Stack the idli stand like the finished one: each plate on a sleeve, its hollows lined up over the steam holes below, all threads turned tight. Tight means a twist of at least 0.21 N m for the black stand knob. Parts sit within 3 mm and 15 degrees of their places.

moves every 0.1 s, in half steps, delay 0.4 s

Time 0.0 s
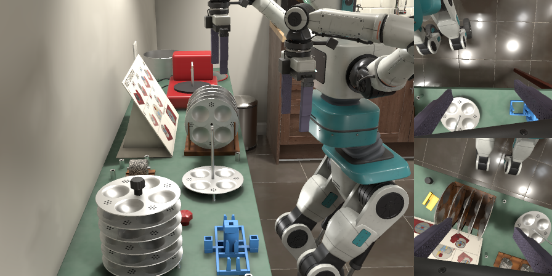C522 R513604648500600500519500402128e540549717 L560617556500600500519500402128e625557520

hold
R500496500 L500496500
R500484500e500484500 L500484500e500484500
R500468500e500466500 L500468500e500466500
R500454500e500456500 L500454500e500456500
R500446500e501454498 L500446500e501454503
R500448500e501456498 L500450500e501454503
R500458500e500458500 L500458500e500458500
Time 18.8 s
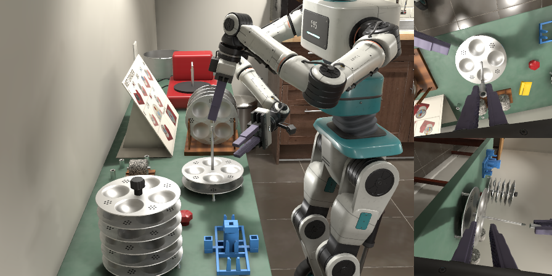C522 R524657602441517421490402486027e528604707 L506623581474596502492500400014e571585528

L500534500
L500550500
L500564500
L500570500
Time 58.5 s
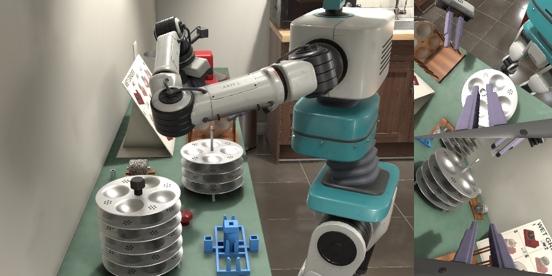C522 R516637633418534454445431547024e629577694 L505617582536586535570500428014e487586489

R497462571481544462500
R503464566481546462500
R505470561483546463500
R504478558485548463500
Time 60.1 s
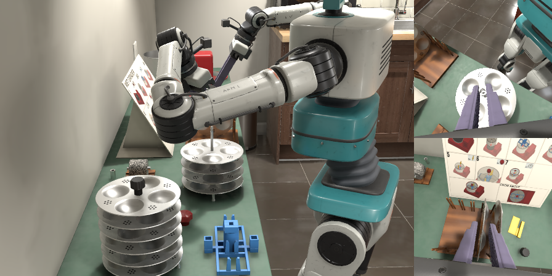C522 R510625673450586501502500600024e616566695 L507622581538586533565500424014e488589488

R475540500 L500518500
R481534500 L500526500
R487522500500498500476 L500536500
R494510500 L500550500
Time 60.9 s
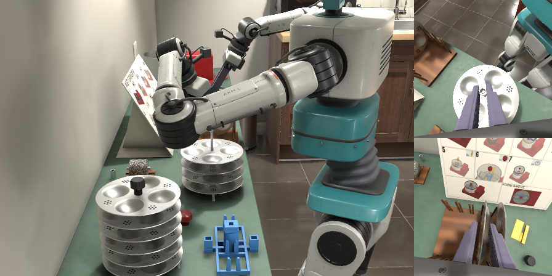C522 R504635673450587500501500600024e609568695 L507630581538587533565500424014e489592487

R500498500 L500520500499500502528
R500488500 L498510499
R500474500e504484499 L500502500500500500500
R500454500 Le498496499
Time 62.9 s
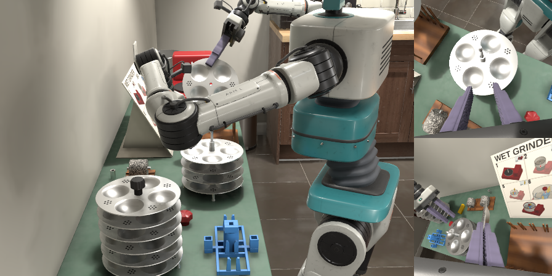C522 R504602645450563440492565576002e612568695 L486639569531592523557502418042e489591484

R501540391449498494500 L389520568499540542500
R503548404456502492500 L395524574498542544500
R505554423463504490500 L402530577496546543500
R504554451473506491500 L420542570492546537500
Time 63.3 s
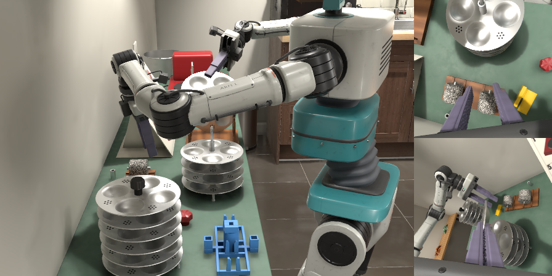C522 R503605620455533417491591541002e606579695 L460643571513598515532510406042e486588496

R502552475481506494500e503550480 L442554561489544532500
R501542490491504497500 L471558543488538523500
R501528496 L493556527489528513500
R503514499 L502546513494516506500
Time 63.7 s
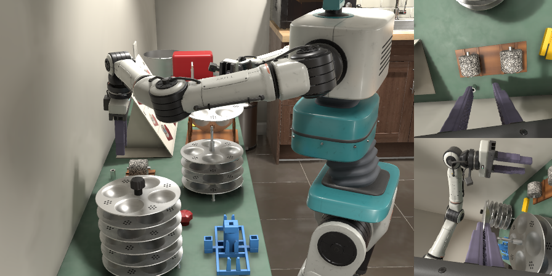C522 R503615599456506411497600509002e600598690 L437649586489599513498512401042e484587514

L500534506
L499516504
hold
L500500500
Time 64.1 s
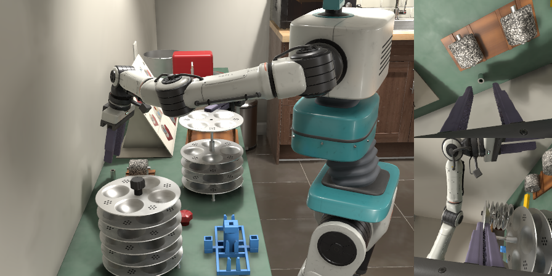C522 R503624596453500412500600500002e601605686 L429661595477597509469501405042e487589527

R500498500498500499500
R500500500 L500502500
R500506500503500499500 L500510500
R500512500505500497500 L497520501
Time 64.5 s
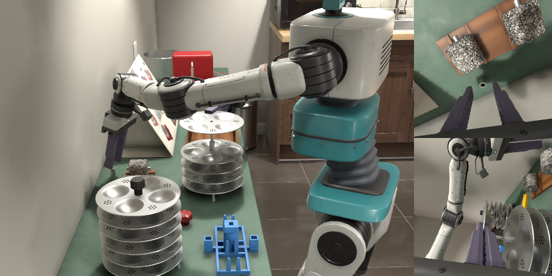C522 R503625596453500412500600501002e601606686 L429665596476597509467500406042e487591528

R500516500503500497500 L497530501
R500520500501500496500 L497536501499500502500
R500522500508500496500 L497532501
R501524498515500492500 L497522501500500500460
R501526498518500489500 L498510499500500500460
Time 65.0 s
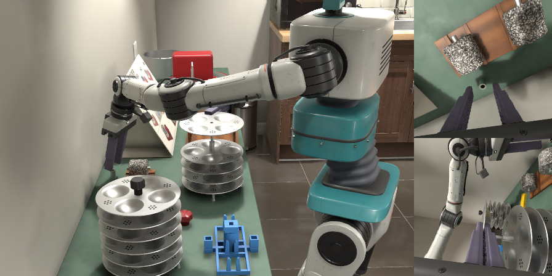C522 R503626596453502412501600502002e601605687 L429667596476597509467500406042e488592529

R498526499518500489500 L500502500500500500460
R500524500
R501520498503500499526
R500512500500500500500
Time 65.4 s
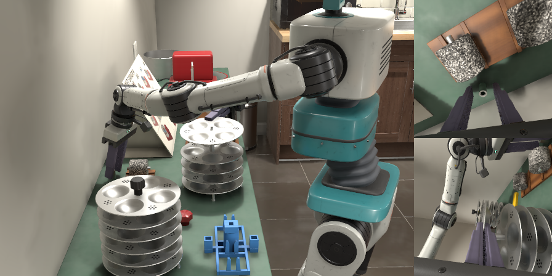C522 R503631596453510412505600509002e599603687 L428674596475597508467500406042e489595531

L499498502500500500466
hold
R500500500 L500500500
hold
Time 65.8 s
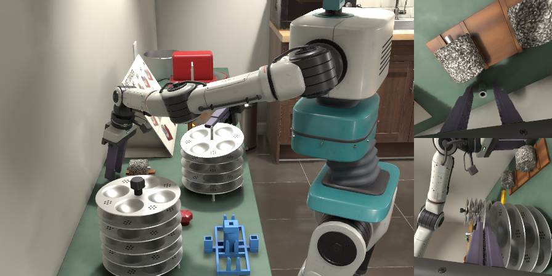C522 R503637596454520414509598517002e597600688 L428674596475597508467500406033e489595531

L501498498
L500486500
L498466499
L496436499504504501500
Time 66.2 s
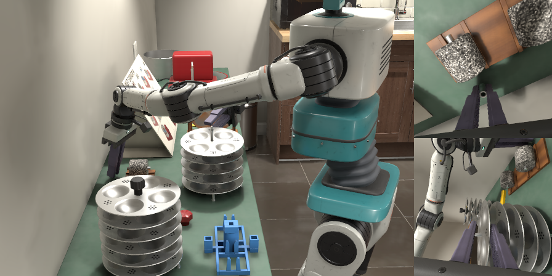C522 R503637596454520414509598517028e597600688 L428674596475597508467500406014e489595532

R501500503 L499412496504510501500
R507498511 L517396493504518499500
R513494525 L540392492503526499500
R525490544 L567402489501532496500
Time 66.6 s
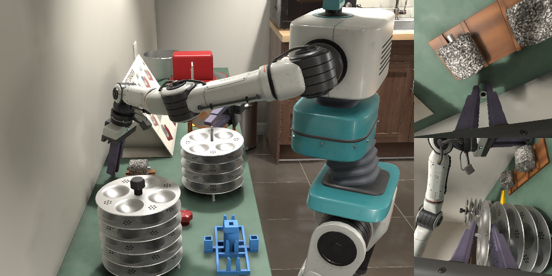C522 R503637596454520414509598517028e597600688 L428671596475596508467500406014e489593530

R532486561503498499500 L589416486498534493500
R529484571509490499500 L602428484496534492500
R521484577520482498496 L608436486496536494500
R508484589531476496500 L611444482497536495500
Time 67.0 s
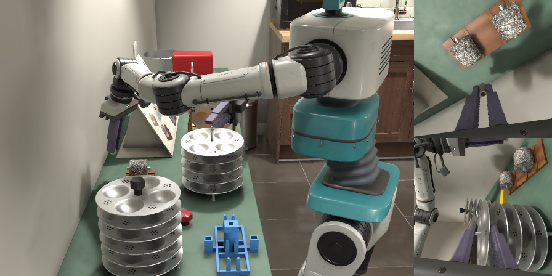C522 R504637599453520414509598517028e599599689 L432649595476596515455502411014e484585519

R497480602540474494500 L614446481497536495500
R488476610547476492500 L615450479497536495500
R485474613550480489500 L616452480499536497500
R483470613553482488500e447428495 L618456476500536500500
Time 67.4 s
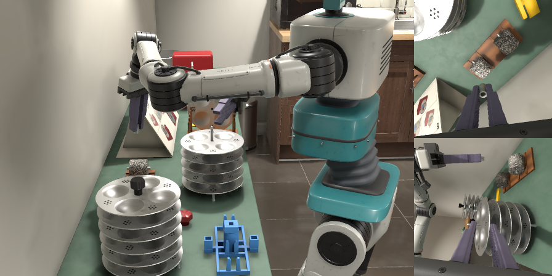C522 R510633613459526413509596525028e606591692 L453633592483597519434503425014e483579507

R483468613555486487500 L618462476500538500500
R484466611557488487500 L611474476500540500500
R485468607557488487500 L600490479501538503500
R485470601558490486500 L572514482501532503500
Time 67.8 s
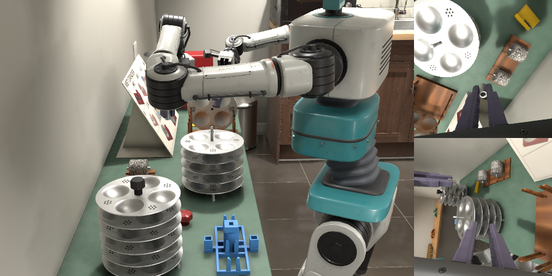C522 R509628637476556420507583556024e599578694 L477621587489597521417503445014e483575500

R487476595558490484500 L544534489499524502500
R490486585557490481500 L520538496500514500500
R495498572553490480500 L506530502
R498514550542490480500 L500516500
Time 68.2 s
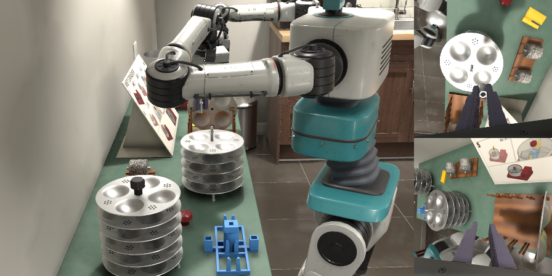C522 R506621661489584447506553584024e588564691 L501616582493597525404500470014e484573497

R499528527530492485500
R503532511518496491500
R503528503
R502516501
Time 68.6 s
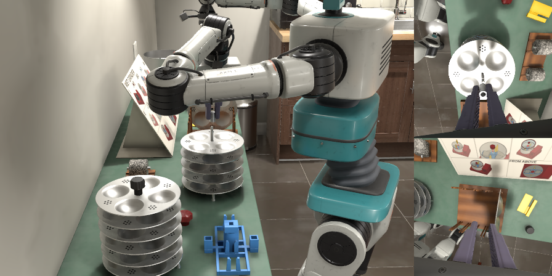C522 R505618679504599485504515599024e576555684 L506623581495596526402499482014e484577496

hold
hold
hold
hold
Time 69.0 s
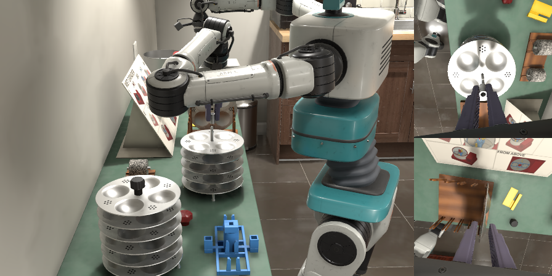C522 R505624683512599500501500600024e572555681 L506623580495596526402500482014e484577495

R501512498 L497508501
R503526499 L497514501
R506540500e503510505 L497516501
R506546500e504514506 L498518499
R504540499e503516505 L500526500
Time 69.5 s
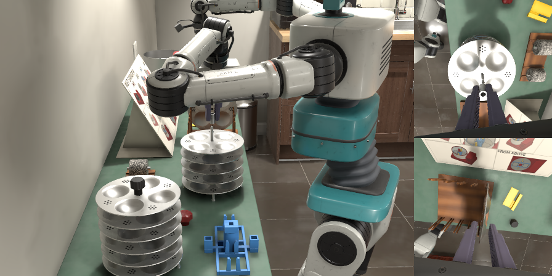C522 R505624683512599500501500600024e572555681 L506623581495596526402500482014e484577495

R502526501500498500476e501510503 L500534500
R502512501 L500536500
L500536500
L500530500
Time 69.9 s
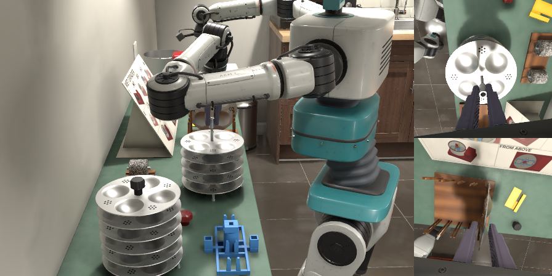C522 R506633683512599499501500600024e572558682 L506627581495597526402500481014e484579495

L500520500500500500528
hold
hold
L500500500
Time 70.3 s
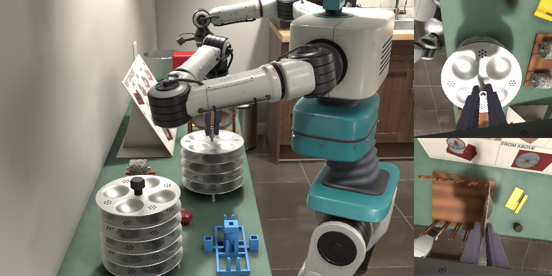C522 R506636683512599500501500600002e573559682 L506635581495597526402500482014e485583494

hold
hold
R500498500
R500488500
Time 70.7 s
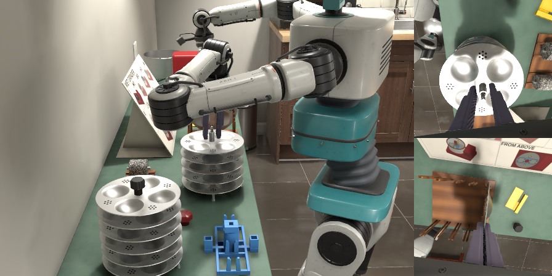C522 R506636683512599500501500600002e573559682 L506637581495597526402500481037e485584493

R500474500
R500452500
R500430500 L501498498
R500408500 L501486498
R500400500499500502500 L501470496
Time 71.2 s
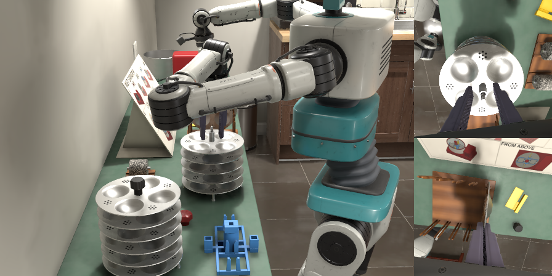C522 R506635683512599500501500600002e573559682 L506637581495597526402500481042e485584493

R501414496492502506500 L503448492499500497500
R503436491482504511500 L504428487497500495500
R506456475468506519500 L511412474496502492500
R506468451455506527500 L519402462495502490500
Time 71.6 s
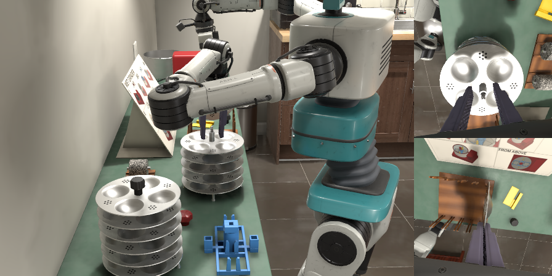C522 R506621683512599499501501600002e573553681 L506636580495596526402500481042e485584493

R506482430449506527500e571528539 L526398454493502489500
R505492415446506524500e563536534 L530400447494502492500
R505502403442504521500 L534404442496500494500
R506508394442504521500 L537408439496500494500
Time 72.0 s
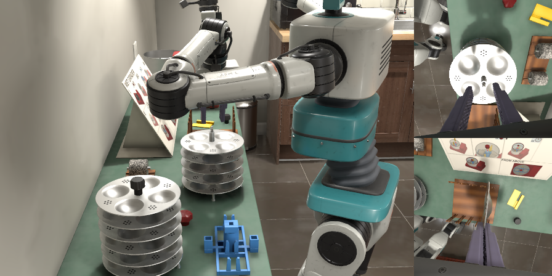C522 R507606680503599486503514599002e579549683 L507621577498597524402503482042e485577493

R507514386443506519500 L541412436
R507516380442506516500 L543414434501500498500
R508516376442506514500 L546422431503498503500e524452460
R510516375442508514500 L547432429504498506500e530454455
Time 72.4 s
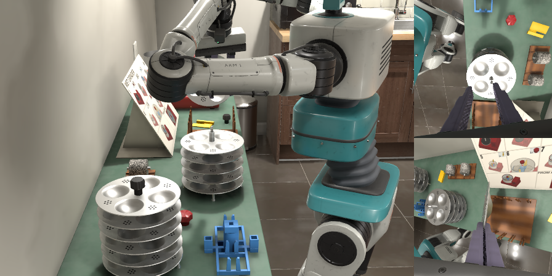C522 R508603662484584449500552585002e593557691 L513599566504598521402508483042e486566488

R514518376446512511500 L542450436503498509500e529462459
R516520377449514508500 L535468446503500509500e525474468
R517522379453516508500 L523482461501500509500
R518526384457520502500 L514490477501498504500
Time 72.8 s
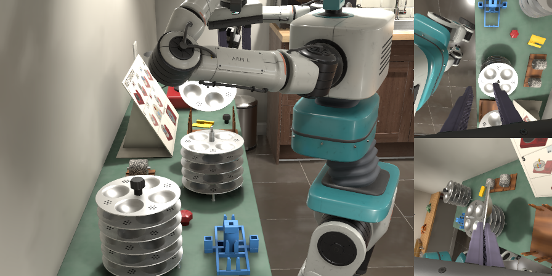C522 R509606637471553420495582557002e604571695 L523581552504597522402508482042e490556481

R518534396463524498500 L507496492499498502500
R519540413470524494500
R515546442482520492500 L500500500
R511548466489516490500
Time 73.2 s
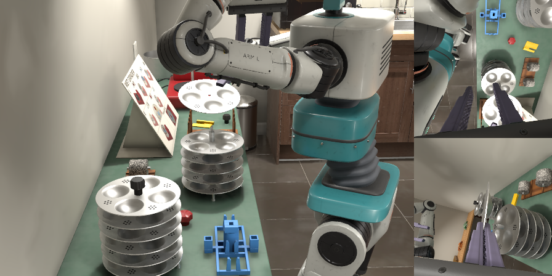C522 R512610611459518410492597523002e610584694 L530573540496597525402501482042e495550474

R505542485
R502530494
R501516498
R501506498
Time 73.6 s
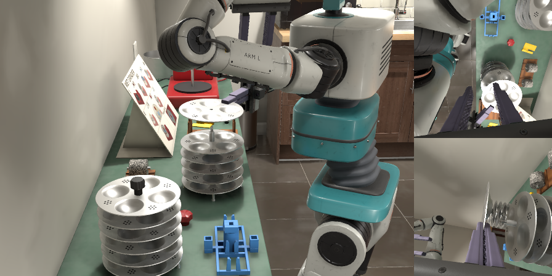C522 R516618593444501417497600502002e614601690 L531572539495597525402500481042e495549473

hold
hold
R499506502497502501500
R499512502e501506496
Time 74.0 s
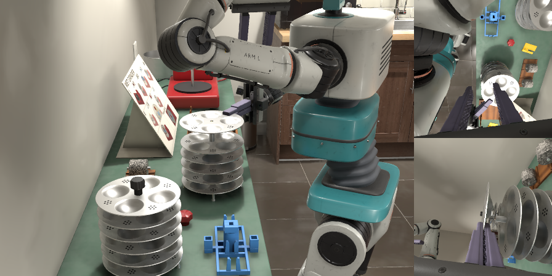C522 R516625591441500419500600500002e616606687 L531572539495597525402500481042e495549473

R501516503e499504497
R500516500e499508496
R500518500
R500516500
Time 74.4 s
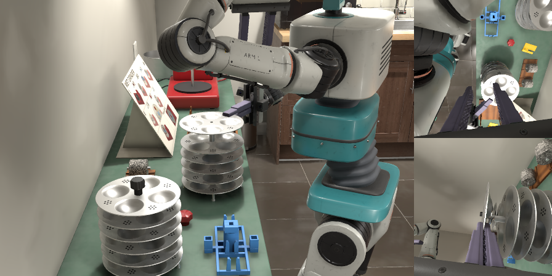C522 R516626591441500420500600500002e616607687 L531572539495597525402500481042e495549474

R500516500
R500514500500500500514
R500508500
hold
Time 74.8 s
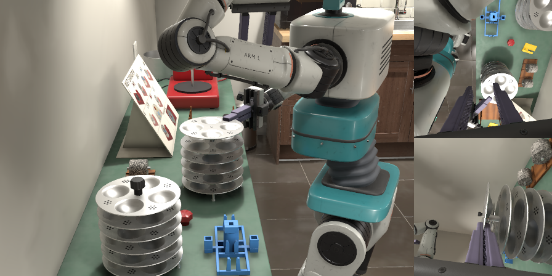C522 R516630591441499420500600499002e616608686 L531572539495597525402500481042e495549473

hold
R501500503
R507500511
R518500523
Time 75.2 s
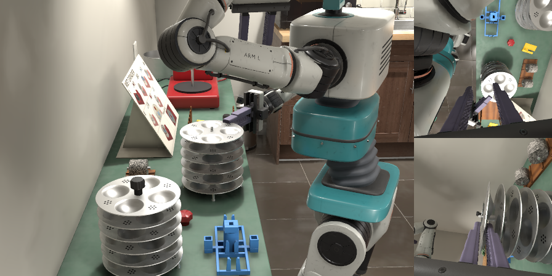C522 R516632591441500419500600499016e616610685 L531572539495597525402500481042e495549473

R532502542
R542502558501498503500
R540500564510492508500
R531498565520486515500
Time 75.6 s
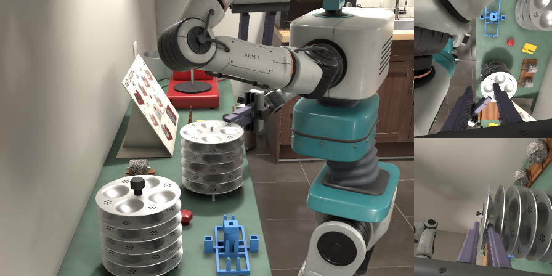C522 R517632593441499419500600499016e617609686 L531572539495597525402500481042e495549473

R523496577531480521500
R516494592539476523540
R507492604545474523540
R500492608550476521540
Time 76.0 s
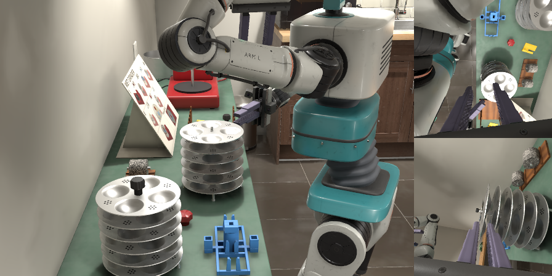C522 R526632605444502417496600505016e625602688 L531572539495597525402500481042e495549473

R494496612551478519540
R491502615551478517527
R488506616552478515500
R488512616552480513500
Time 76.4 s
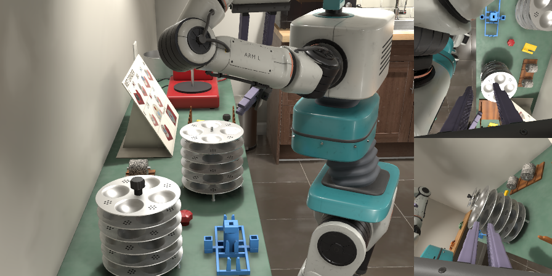C522 R528631626457519412476592532022e627591692 L531572539495597525402500481042e495549473

R486516618553480511500e462482506
R486520618556480508500e460478506
R486524618557480506500
R487530620556478504500
